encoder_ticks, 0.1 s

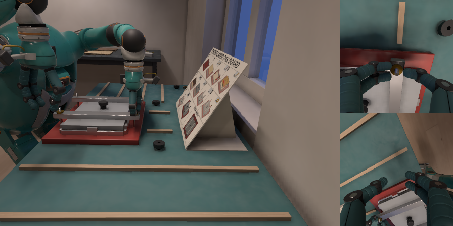R joints 89 92 -36 103 102 -110 -140, 468 -380 983, 0 -1 -100, -100 5 0, 36, tips 0 -27 145, 12 26 147, -12 26 147. L joints 133 9 -91 36 -69 88 -13, 576 -131 887, 0 0 -100, 38 -92 0, 20, tips 0 21 130, 12 -16 131, -12 -16 131. Torso joints 366. Base. Camera 927 -777 1178, -31 88 -36, 94 34 4
3064,3100,1644,3217,3209,798,460,36,0,-27,145,12,26,147,-12,26,147,3557,2146,1009,2461,1265,3045,1899,20,0,21,130,12,-16,131,-12,-16,131,366,0,0,2048

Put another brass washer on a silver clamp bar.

3064,3100,1644,3218,3210,799,460,36,0,-26,145,12,25,147,-12,25,146,3574,2152,1017,2454,1271,3065,1894,26,0,23,130,12,-21,131,-12,-21,131,366,0,0,2048
